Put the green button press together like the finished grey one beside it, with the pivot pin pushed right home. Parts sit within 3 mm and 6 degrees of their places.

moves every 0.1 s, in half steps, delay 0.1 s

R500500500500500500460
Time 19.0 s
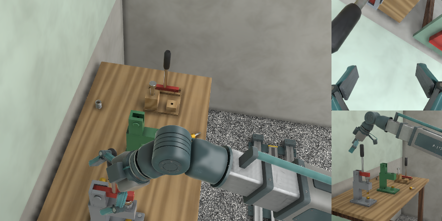C549 R475683353434575506530534411096e535649347

R489488502500500500460
R469468504500500500460
R446448522500492497460
R428436546500482493467
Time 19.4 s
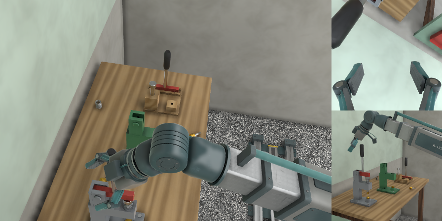C549 R471679353434575506531534411067e532645348

R424440578501470488500
R427450605502460484500
R434466625504454481500
R441480639506450479500
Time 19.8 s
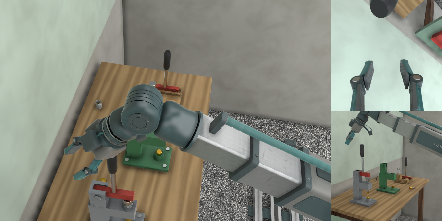C549 R460671367440580496549532419048e517635365

R451498646507446478500
R459512649510442477500
R467524650512438477500
R475534651516436479500
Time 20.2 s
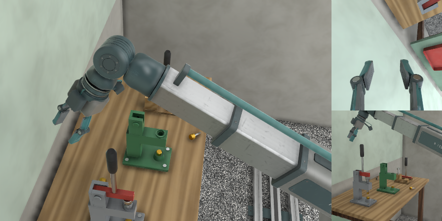C549 R453672390454587483574528439048e501631391

R480542650518432479500
R484552648520430480500
R488560646523428482500
R492566644526428485500
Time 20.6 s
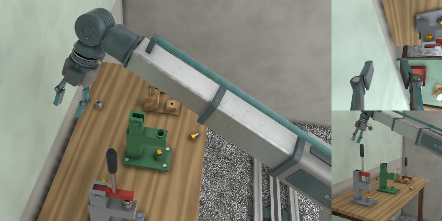C549 R450679412470593479593523472048e488633414

R499574642530426487500
R501578638531424488500
R504584635532424491500
R505586634532424494500
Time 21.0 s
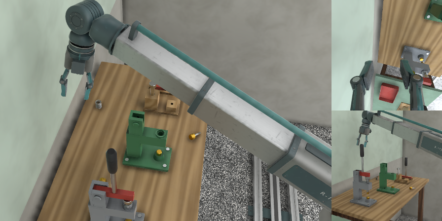C549 R450690434484597485597518514048e480641431

R507592630533424500500
R510594627532424504500
R509600624532424507500
R512602621530424510500
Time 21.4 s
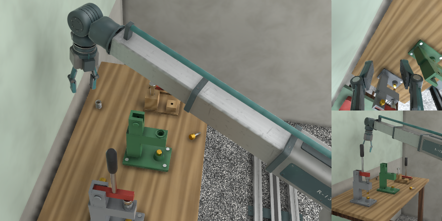C549 R451705454487599495583513554048e479653443

R513606617529426512500
R514608615526428515500
R516612609525430516500
R517614608522432517500
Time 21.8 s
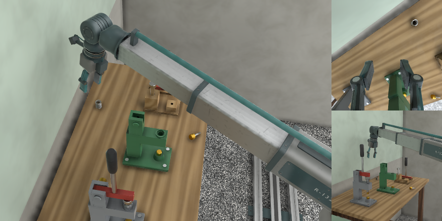C549 R453722472481598503556508583048e484668455

R516618602521434518500
R516622599517438520500
R516624592514442521500
R514624585511446518500
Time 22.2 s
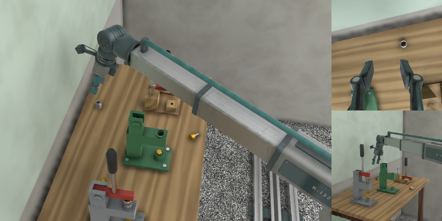C549 R455740487469595504524504597048e492686469

R510616570509454514500
R502600551508464513500
R499572532506476509500
R498542516
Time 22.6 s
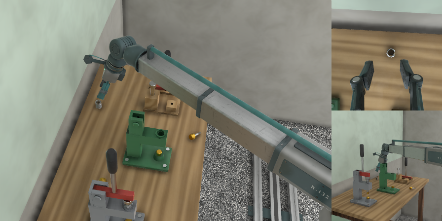C549 R456756497462592500502500600048e496702479

hold
R500506503500498500500
hold
hold
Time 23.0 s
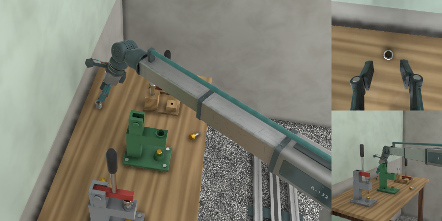C549 R456759498461592500500500600048e496705480

R500504500
R498522503
R494544505
R485564506
R479574504
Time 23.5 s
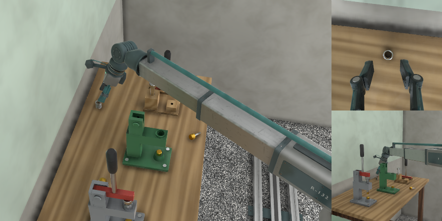C549 R456762498461592500500500600048e495709481

R476570502
R479558502
R484538501
hold
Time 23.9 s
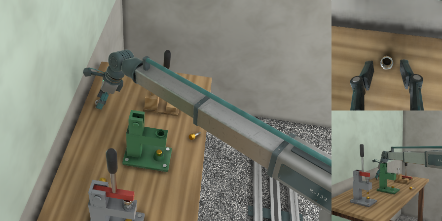C549 R452773499461592500499500600048e492718482

hold
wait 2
R500500500500500500471
hold
hold
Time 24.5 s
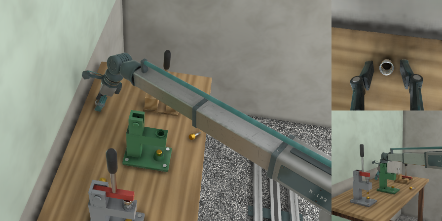C549 R451775499461592500500500600048e492719482

hold
hold
hold
R500500500500500500492
